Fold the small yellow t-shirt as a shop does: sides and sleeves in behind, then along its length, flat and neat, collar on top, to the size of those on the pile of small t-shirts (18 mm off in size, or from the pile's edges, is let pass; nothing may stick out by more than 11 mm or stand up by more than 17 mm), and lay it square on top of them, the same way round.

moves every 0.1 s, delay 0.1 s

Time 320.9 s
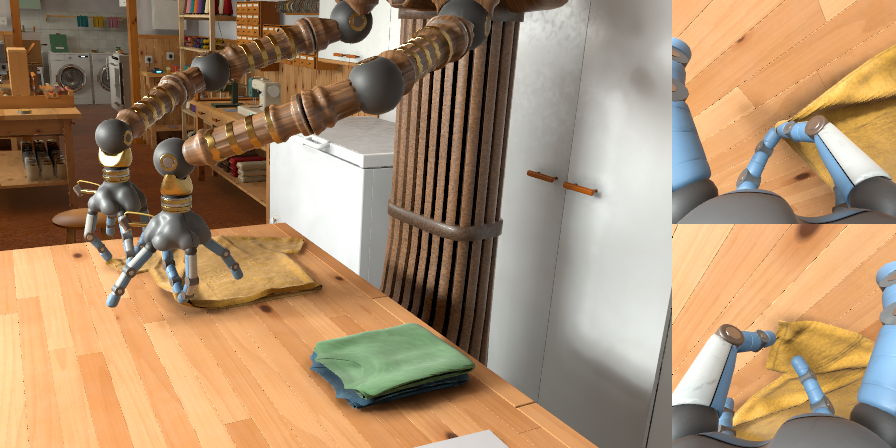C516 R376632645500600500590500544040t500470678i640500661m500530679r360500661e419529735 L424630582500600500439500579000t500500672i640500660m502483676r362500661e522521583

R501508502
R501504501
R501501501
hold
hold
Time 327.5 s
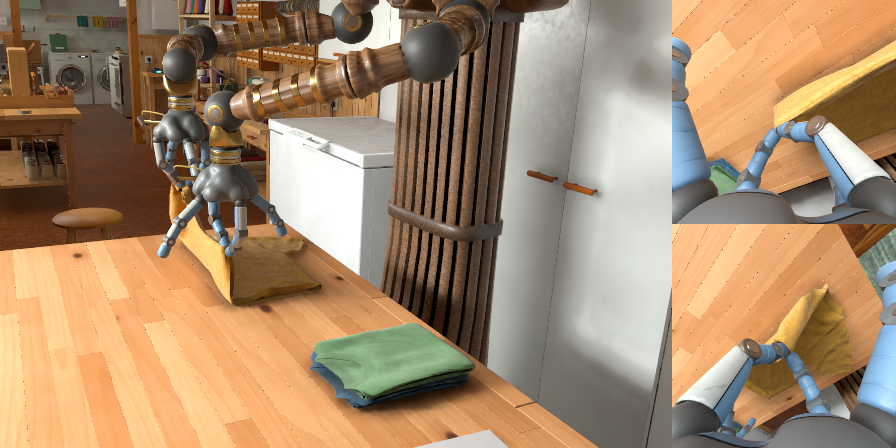C516 R411591662500600500590500543000t500496675i640500661m500515675r360500661e406510767 L447608592500600499439500579000t500500672i640500660m502483676r362500661e544504569

R500501501 L500503501
R499502500 L499503500
R498504500 L498504499
R498505500 L497506499
R497506499 L496507499
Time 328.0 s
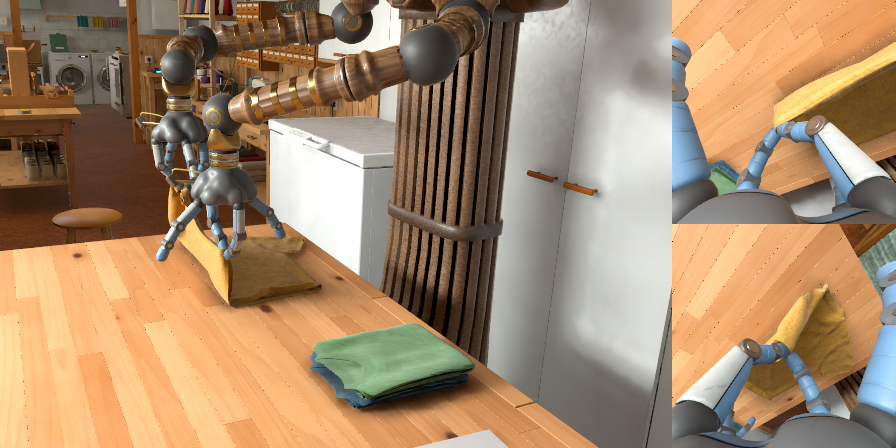C516 R410593662500600500590500543000t500496675i640500661m500515675r360500661e406511766 L446611591500600500439500579000t500500672i640500660m502483676r362500661e543506569

R496506499 L495507499
R496507499e501501495 L495507499
R496508499 L495507499
R495507498 L495506498
R495507498 L495506498
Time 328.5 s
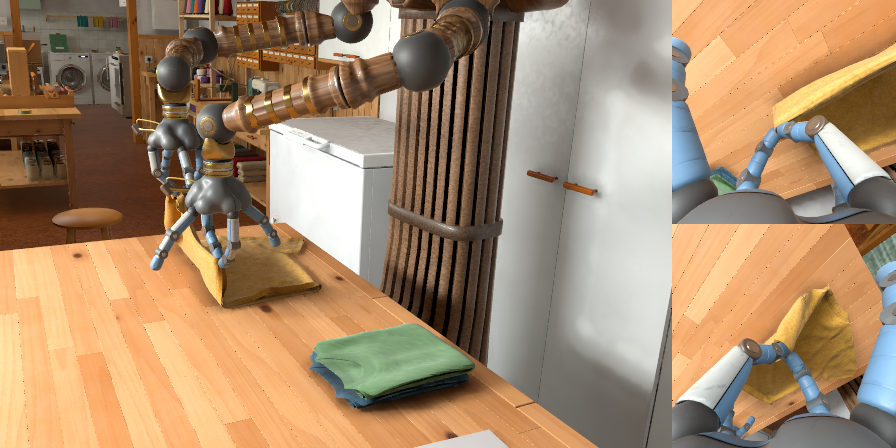C516 R407597660500600500590500543000t500496675i640500661m500515675r360500661e407513764 L443615590500600500439500579000t500500672i640500660m502483676r362500661e540509571

R495507499 L495506498
R496507499 L495505499
R496505499 L496504499
R498504500 L497503499
R499503500 L499502500
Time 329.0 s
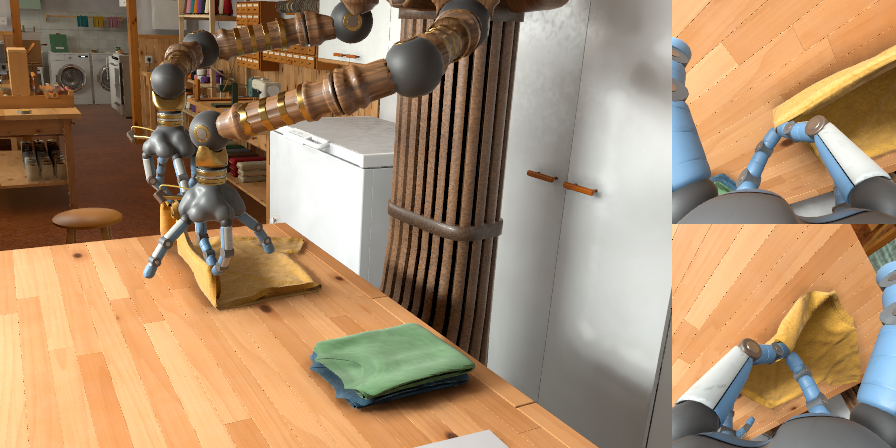C516 R404600659500600500590500543000t500496675i640500661m500515675r360500661e407515763 L440618589500600500439500579000t500500672i640500660m502483676r362500661e538512572

hold
R500500501 L500500501
hold
hold
L501499501
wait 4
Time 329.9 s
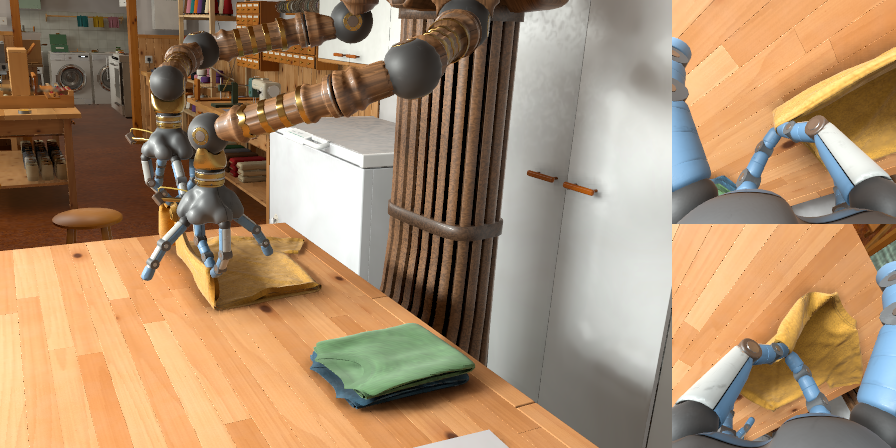C516 R404601659500600500590500543000t500496675i640500661m500515675r360500661e407515763 L440618589500600500439500579000t500500672i640500660m502483676r362500661e537512573

hold
R503500502 L502500502
R504500503 L503500502
R505501504 L503501502
R506501504 L503501502e498499501
R508502504 L504501503
R508503505 L505501503
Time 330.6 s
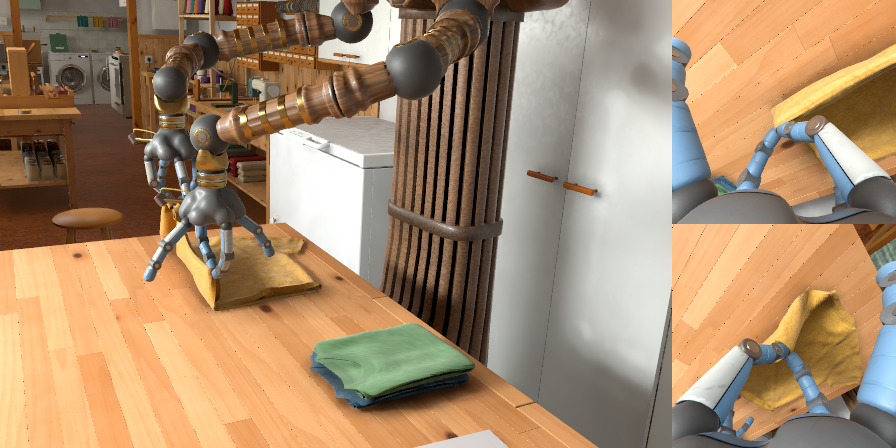C516 R406602660500600500590500543000t500496675i640500661m500515675r360500661e407516764 L441619589500600500439500579000t500500672i640500660m502483676r362500661e538512572

R509504506500499500500 L505502503
R510504506 L505502504
R511505505 L506503504
R511506506e501504501 L507504503
R511506506e501504502 L506504503
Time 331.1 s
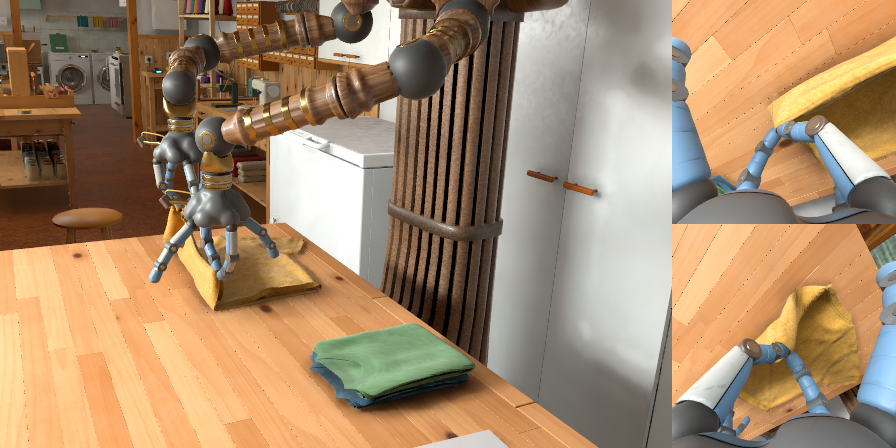C516 R411604663500600500590500544000t500496675i640500661m500515675r360500661e408518766 L444621590500600500439500579000t500500672i640500660m502483676r362500661e540513572

R511507506e501504502 L506503503
R511507507 L506503504
R510507507 L506503503
R510508506 L505504503
R511508506 L505504504
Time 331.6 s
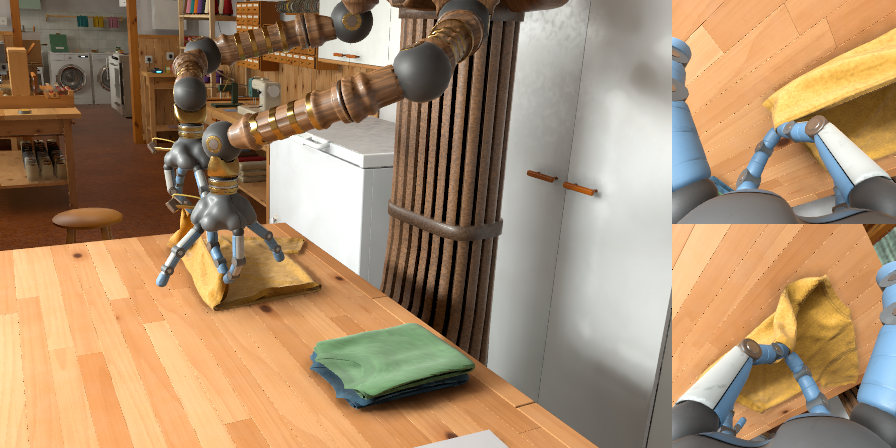C516 R417608666500600500590500544000t500496675i640500661m500515675r360500661e408520769 L447623591500600500439500579000t500500672i640500660m502483676r362500661e542514571

R511509506 L505504504
R512510507 L505504503
R512511507 L505505503
R511511506 L506505503
R510512506 L506505503
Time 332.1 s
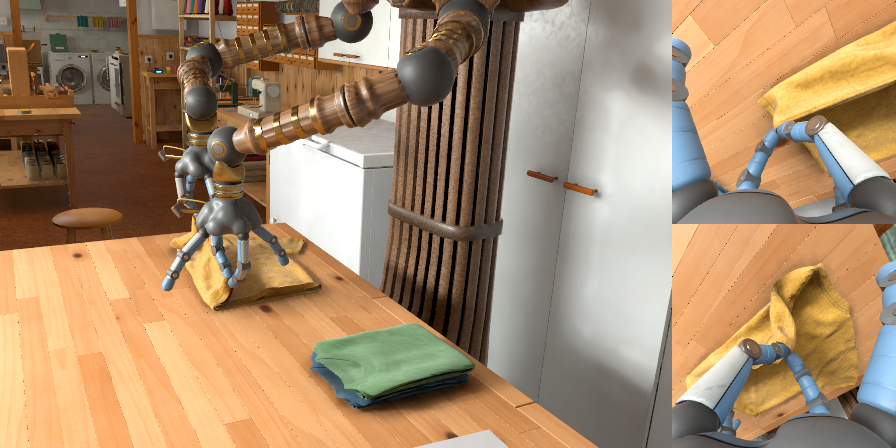C516 R423614669500600500590500544000t500496675i640500661m500515675r360500661e409524770 L449626593500600500439500579000t500500672i640500660m502483676r362500661e544516571

R510512506 L505505503
R509512506 L504505503
R508512505e502505500 L504504503e497502501
R508512505 L504504503e497501501
R507512504 L503504502
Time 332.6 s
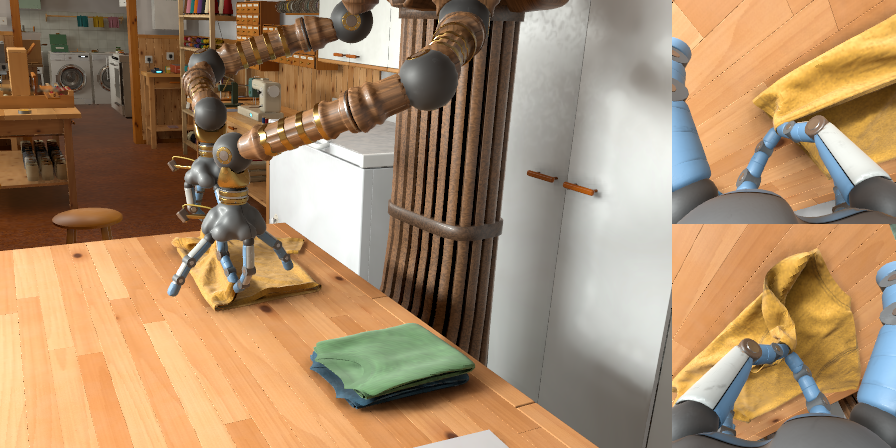C516 R427621671500600500590500544000t500496675i640500661m500515675r360500661e410528771 L451629594500600500439500579000t500500672i640500660m502483676r362500661e545516571

R507512504 L503505502
R507511504 L503504502
R506511504 L504504502
R505511503 L503504502
R504510503 L502503502
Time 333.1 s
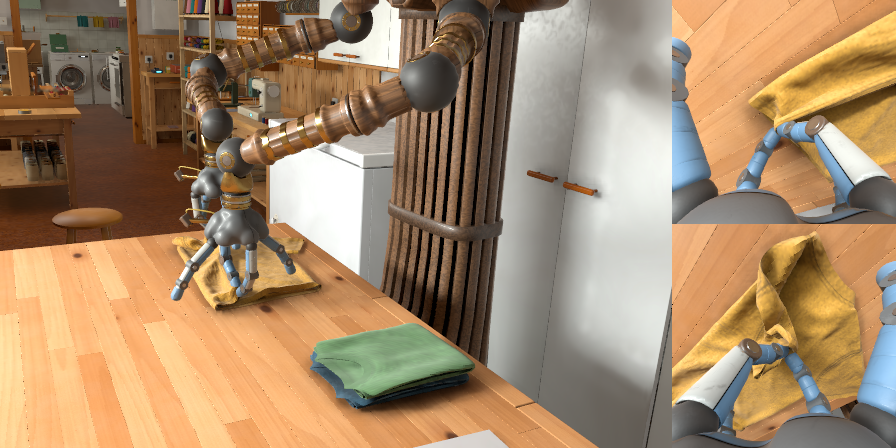C516 R431628673500600500590500544000t500496675i640500661m500515675r360500661e412532772 L453632594500600500439500579000t500500672i640500660m502483676r362500661e545518571

R504509503 L502502502
R503507502 L502502502
R503506502 L501502502
R502505501 L501501501
R501504501 L501501501
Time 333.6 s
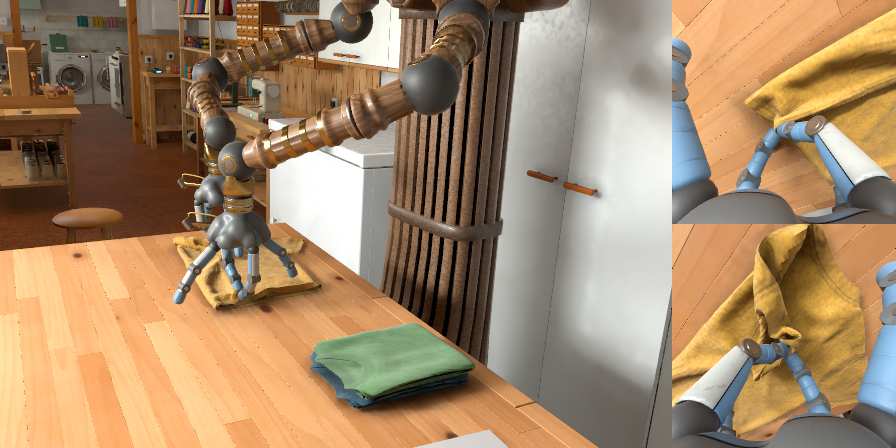C516 R432632673500600500590500544000t500496675i640500661m500515675r360500661e412534772 L453633595500600500439500579000t500500672i640500660m502483676r362500661e546519571

hold
R501501502
hold
hold
hold
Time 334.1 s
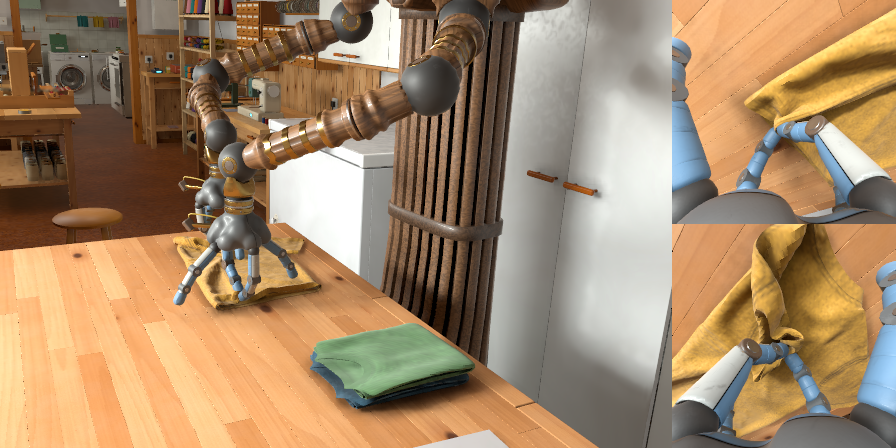C516 R432633674500600500590500544000t500496675i640500661m500515675r360500661e413535772 L453634595500600500439500579000t500500672i640500660m502483676r362500661e546519571

hold
R500498501
R499497500 L500498501
R498496500 L500497501
R498494499 L499497501
R497491499 L499496500
R496490498 L498495500
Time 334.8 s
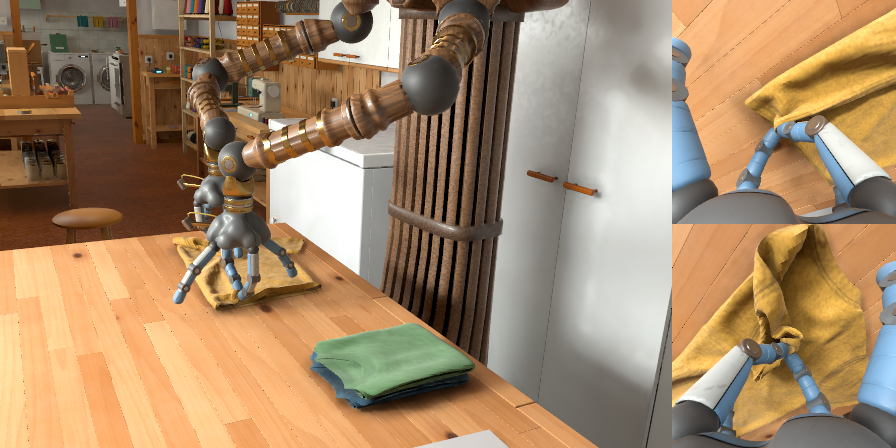C516 R431631673500600500590500544000t500496675i640500661m500515675r360500661e412533772 L453633595500600500439500579000t500500672i640500660m502483676r362500661e545519571

R494488498 L498494500
R493487497e497491497 L497493500
R491485496e496489496 L497492499
R490484495e497491496 L496492499
R489484495e497491496 L495492498
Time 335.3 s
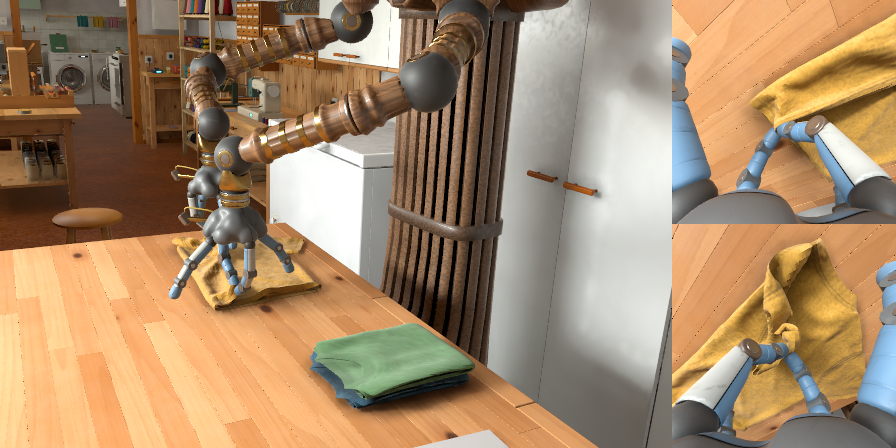C516 R426623670500600500590500544000t500496675i640500661m500515675r360500661e410528771 L451629594500600500439500579000t500500672i640500660m502483676r362500661e544517571

R488484494 L494491498
R486484493499500500500 L494492498
R485486493 L494493498e492495502
R485488493 L493493498
R484488492 L492493497
